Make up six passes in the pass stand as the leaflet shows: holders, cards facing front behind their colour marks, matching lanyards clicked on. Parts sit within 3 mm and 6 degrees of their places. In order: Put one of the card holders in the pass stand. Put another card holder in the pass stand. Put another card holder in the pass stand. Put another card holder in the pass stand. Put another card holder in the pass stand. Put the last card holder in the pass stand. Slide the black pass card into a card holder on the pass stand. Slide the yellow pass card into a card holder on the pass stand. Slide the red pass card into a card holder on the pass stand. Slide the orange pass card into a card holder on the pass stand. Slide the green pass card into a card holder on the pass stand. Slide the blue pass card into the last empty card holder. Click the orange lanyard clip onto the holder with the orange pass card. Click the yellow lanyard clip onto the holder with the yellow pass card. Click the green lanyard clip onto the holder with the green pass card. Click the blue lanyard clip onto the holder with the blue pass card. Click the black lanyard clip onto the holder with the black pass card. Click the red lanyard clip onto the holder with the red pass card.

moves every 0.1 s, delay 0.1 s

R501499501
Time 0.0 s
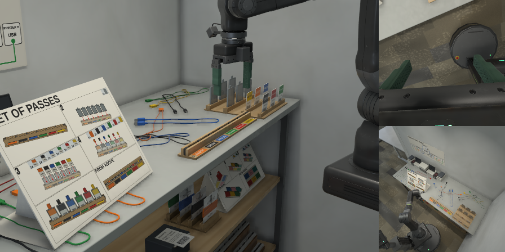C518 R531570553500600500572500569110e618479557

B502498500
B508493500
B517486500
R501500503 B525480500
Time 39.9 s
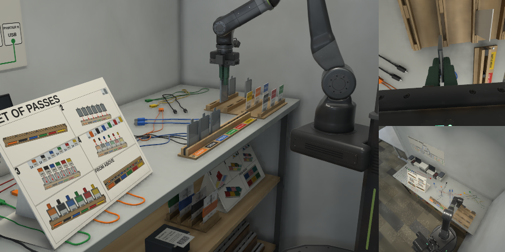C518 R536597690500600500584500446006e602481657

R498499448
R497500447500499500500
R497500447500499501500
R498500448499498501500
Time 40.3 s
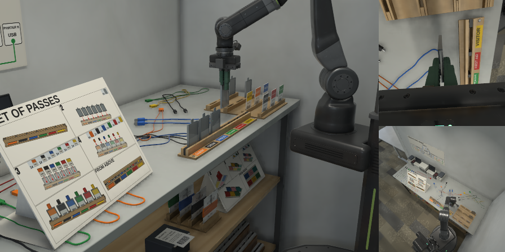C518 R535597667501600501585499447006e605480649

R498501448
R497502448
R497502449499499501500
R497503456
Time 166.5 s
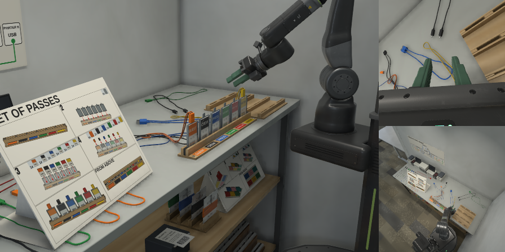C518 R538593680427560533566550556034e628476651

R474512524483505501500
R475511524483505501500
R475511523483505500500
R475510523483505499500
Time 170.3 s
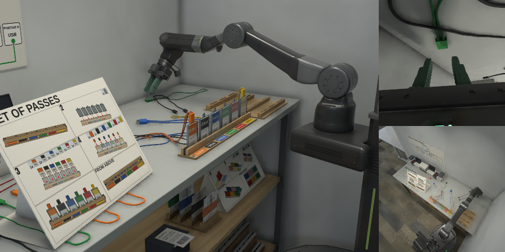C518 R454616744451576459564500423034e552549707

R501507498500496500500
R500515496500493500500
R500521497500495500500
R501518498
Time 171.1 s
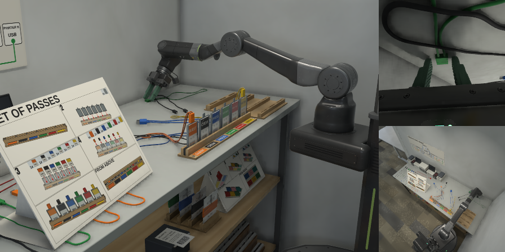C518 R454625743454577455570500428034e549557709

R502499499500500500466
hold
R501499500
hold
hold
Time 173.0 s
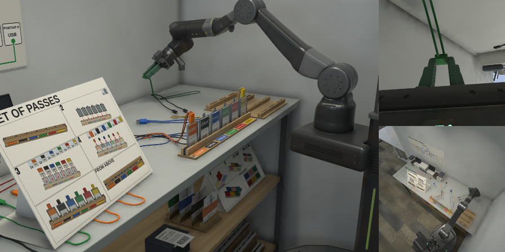C518 R453593737426558466544503410020e564520700

R510462509497506505500
R510462510498505504500
R510463510498504504500
R509463509499504503500
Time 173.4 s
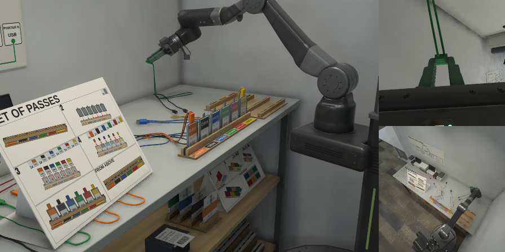C518 R457576741419551471535502406020e571512699

R509462509499503503500
R509462509499503503500
R509463509499503502500
R509463509499503502500
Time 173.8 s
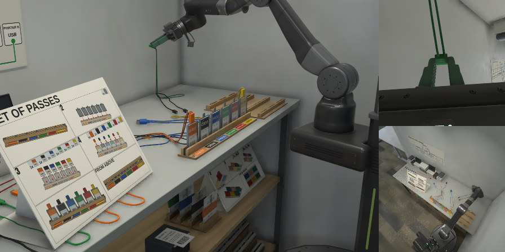C518 R461560745416547474530502405020e577507697

R509462509499502502500
R508462508499502502500
R507462507
R507462507499502501500
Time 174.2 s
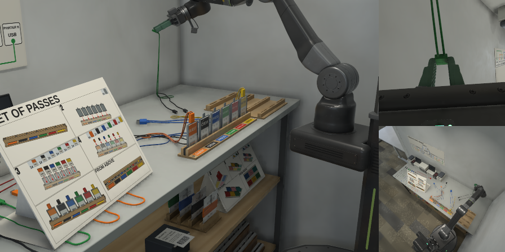C518 R464544749414545476527501404020e581503697

R507463507499502502500
R507466506
R506470506500501501500
R504482503500501501500
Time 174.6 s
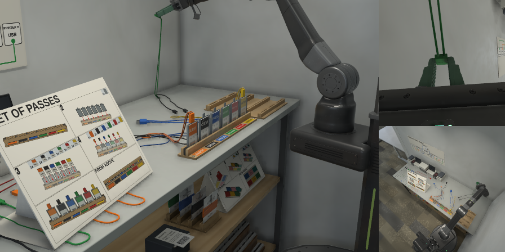C518 R467529753413543478525500403020e583502697

hold
hold
hold
hold
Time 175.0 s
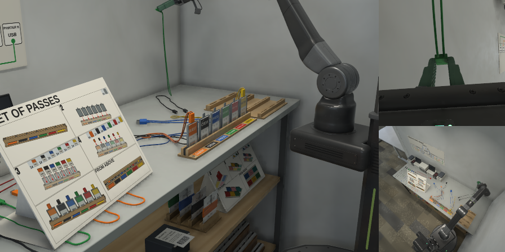C518 R467526753412542478524500403020e583502697

hold
hold
hold
hold
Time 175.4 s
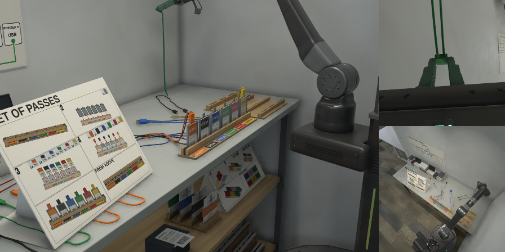C518 R467526753412542478524500403020e583502697

hold
hold
hold
hold
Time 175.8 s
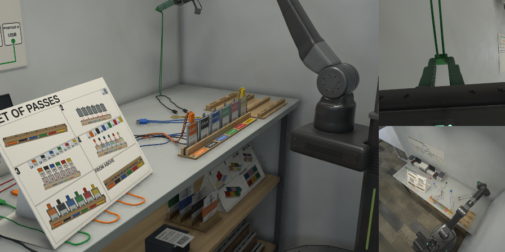C518 R467526753412542478524500403020e583502697

hold
hold
hold
hold
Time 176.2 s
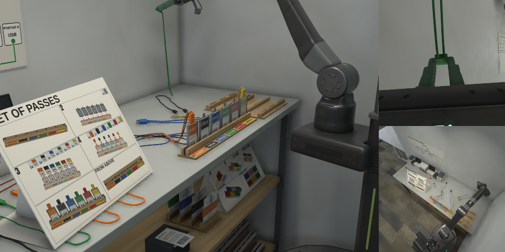C518 R467526753412542478524500403020e583502697

hold
hold
hold
hold
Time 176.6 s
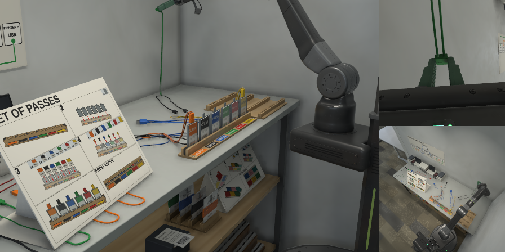C518 R467526753412542478524500403020e583502697

hold
hold
hold
hold
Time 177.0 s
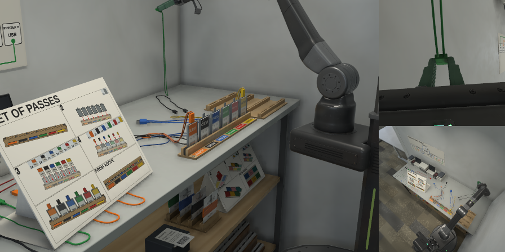C518 R467526753412542478524500403020e583502697

hold
hold
hold
hold
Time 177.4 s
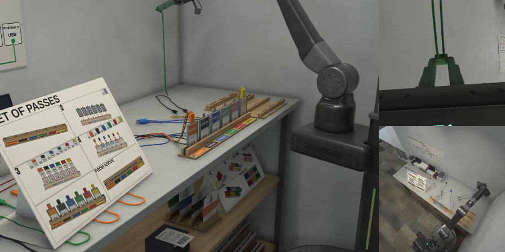C518 R467526753412542478524500403020e583502697

hold
hold
hold
hold
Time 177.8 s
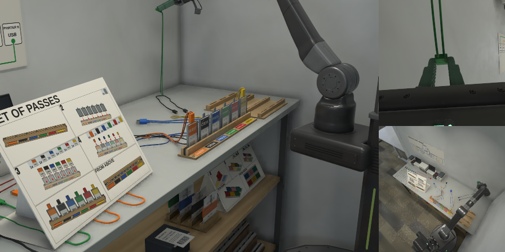C518 R467526753412542478524500403020e583502697

hold
hold
hold
hold
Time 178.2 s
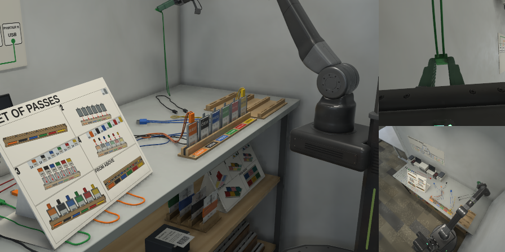C518 R467526753412542478524500403020e583502697

hold
hold
hold
hold
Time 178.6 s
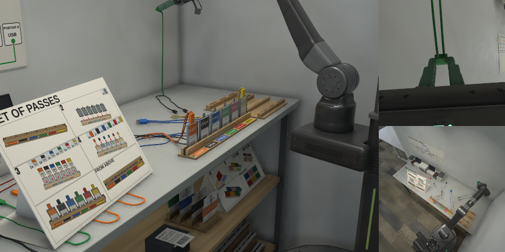C518 R467526753412542478524500403020e583502697

hold
hold
hold
hold
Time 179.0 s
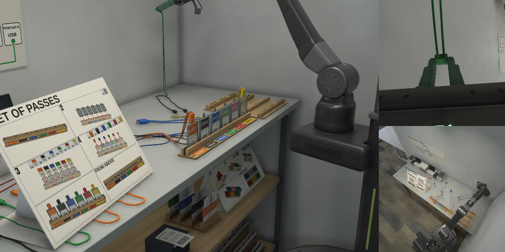C518 R467526753412542478524500403020e583502697

hold
hold
hold
hold
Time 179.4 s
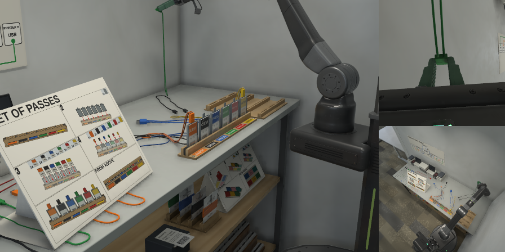C518 R467526753412542478524500403020e583502697

hold
hold
R508501485503501495500
R515503471507501490500
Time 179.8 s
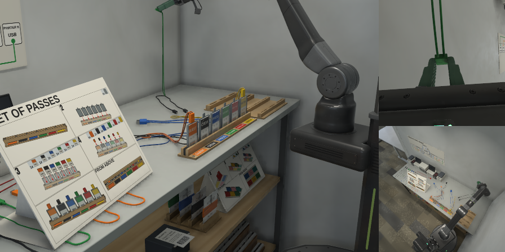C518 R467526753412543479524501403020e584500694

R519505461511500487500
R520511459512500485500
R519513460513499485500
R519513461513497486500
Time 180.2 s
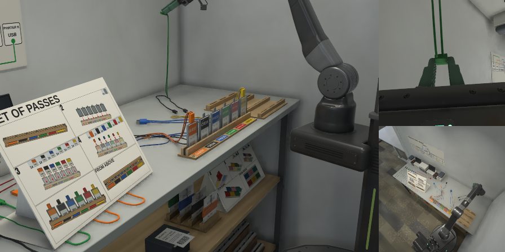C518 R475530736423562488525512404020e592489679

R519514462513497487500
R519515462514496487500
R519514462514495488500
R518514464514494489500
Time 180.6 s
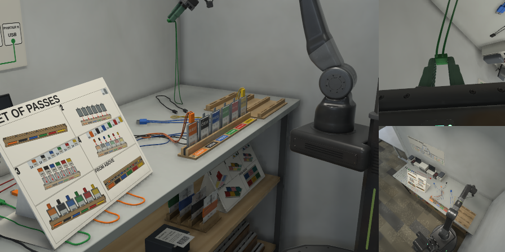C518 R483537719437577499534526410020e599484667

R518515466514493489500
R517515467514492490500
R517514467514492491500
R517514468514492491500
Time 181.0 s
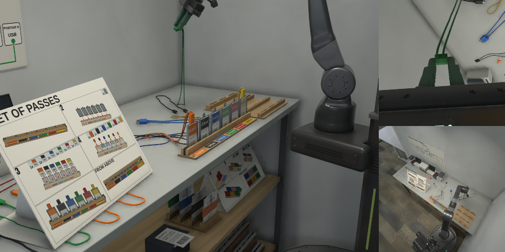C518 R491543705448585510548539421020e605481658

R516514470514491492500
R515514471514490492500
R516514472514489492500
R515513472513489493500
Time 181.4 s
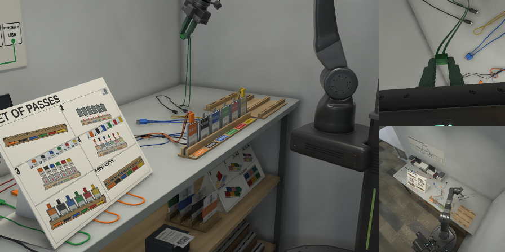C518 R497550691457587523564547439020e610479653

R515513473513489494500
R514514474513488494500
R514514475513488494500
R514514476512488494500
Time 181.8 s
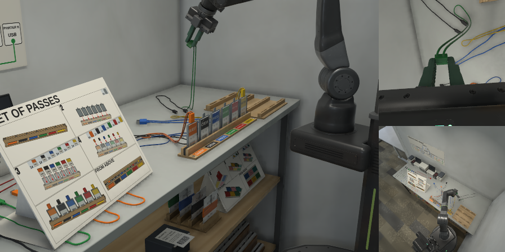C518 R504556679460585533577551462020e614478649

R514514476512487494500
R514513476512487495500
R513513477512487496500
R513514478512486496500
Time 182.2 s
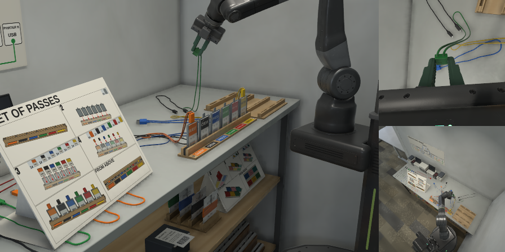C518 R509562669459581542586549488020e617477646

R513514478512486495500
R513514478511486495500
R513515479511486496500
R513515480511485496500
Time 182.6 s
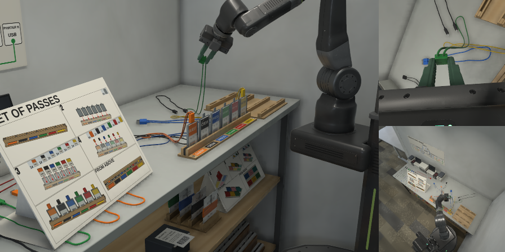C518 R515569659455576547589543516020e618477644

R513515480510485496500
R513515480510485496500
R513515480510485496500
R513515480510485496500
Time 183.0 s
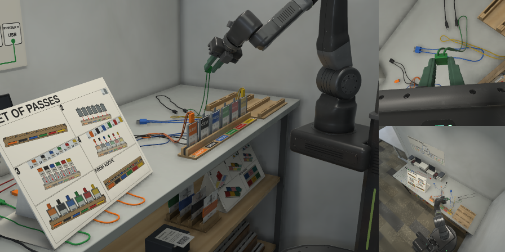C518 R520575650448570548584533542020e618477642

R513516481510485496500
R513517481510485496500
R513518482509484496500
R514518482509484495500
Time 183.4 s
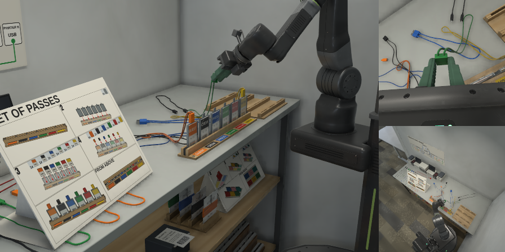C518 R526583641441566547573520565020e617478639

R514519483509485495500
R514520484509485495500
R512518487507486496500
R510515490505489496500
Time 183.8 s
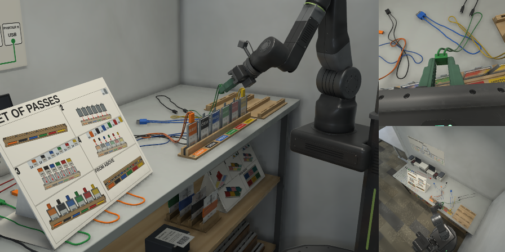C518 R531590634436564542559506580020e614479636

R506508495503494497500
hold
R501500501
hold
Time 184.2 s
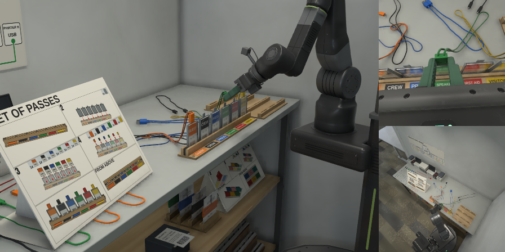C518 R534594631434565539550499586020e612480634

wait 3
R499502502500500501500
R499505502
R499507502
R500507501
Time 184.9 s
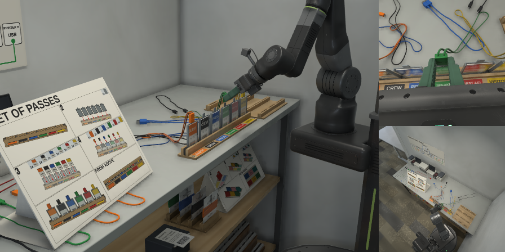C518 R534596631434564539550500586020e610480633

R501507501
R501507501
R500505501
R500503501
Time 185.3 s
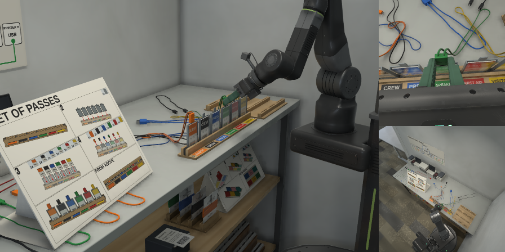C518 R533599631434564539551500586020e607481632

R501503500
R501502500
R501499500
R501496501499500499500
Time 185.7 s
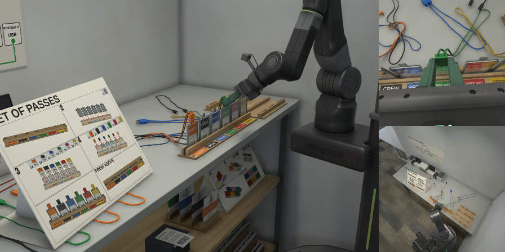C518 R533599631433563539551500586020e607481632

hold
R501497500
hold
hold
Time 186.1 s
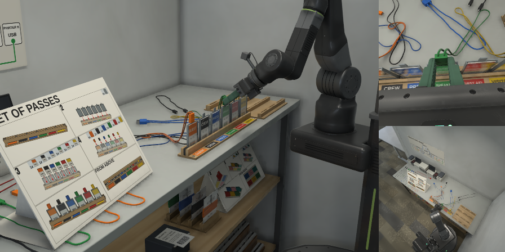C518 R533598631434564539551500586020e608481632

R501502501500500501500
R502505500
R501504500
hold
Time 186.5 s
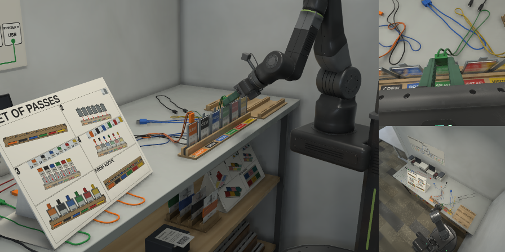C518 R534599631433563540551500586020e607482631

R501501501499500500500
hold
hold
R501501500499500499514
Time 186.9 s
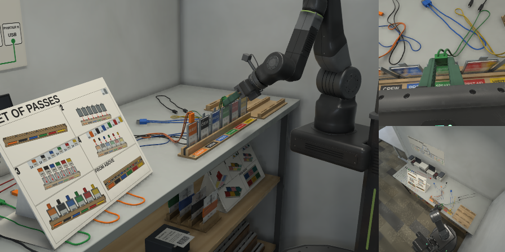C518 R534599631433562540551500586020e606482631

hold
hold
hold
hold
R501500502500500500500
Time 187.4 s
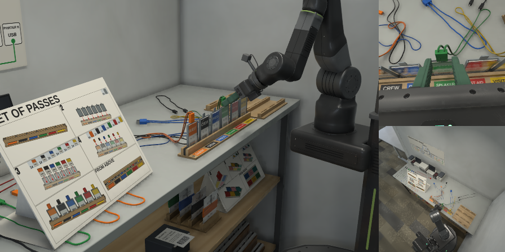C518 R534599631433563539551500586034e606482631

hold
hold
R500499500
hold
hold
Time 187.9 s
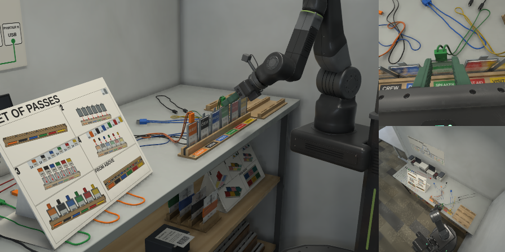C518 R534599631433563539551500586034e606482631

hold
hold
R500500502
R500500503
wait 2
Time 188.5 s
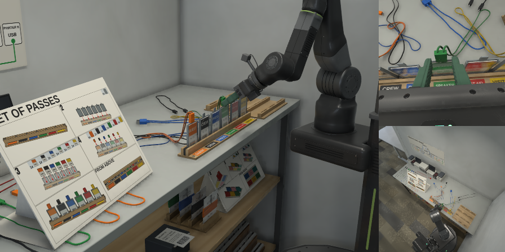C518 R533599632433563539551500586034e606482631

R501500501
hold
R500500502499500499500
R499499502498500497500
R498499502498500496500
R498499502497500496500
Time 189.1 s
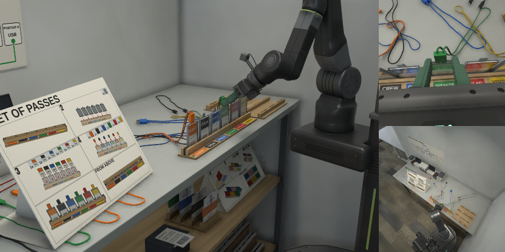C518 R533599632435566538551500586034e607481633

R498498501498500497500
R499499501499500498500
hold
hold
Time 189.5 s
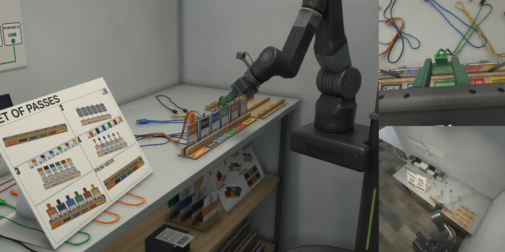C518 R532599632438569537551500586034e608481634

R501499501
R501499501500500500466
hold
hold
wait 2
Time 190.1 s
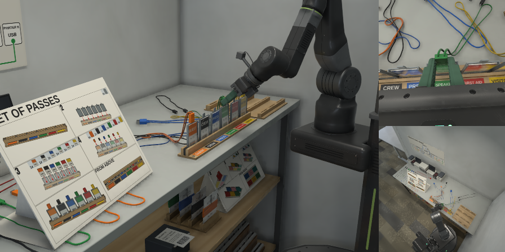C518 R532599632438569537551500586020e608481634

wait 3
R503500499502500503500
R505501498503500506500
R504501498502500505500
hold
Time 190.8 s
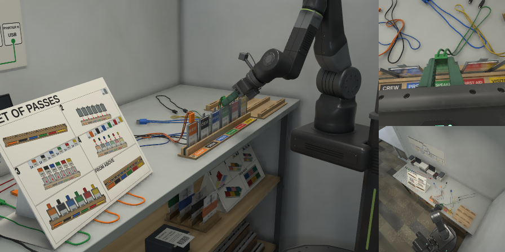C518 R534599631434564539551500586020e607481632

R500499501
R500497501
hold
R501498501
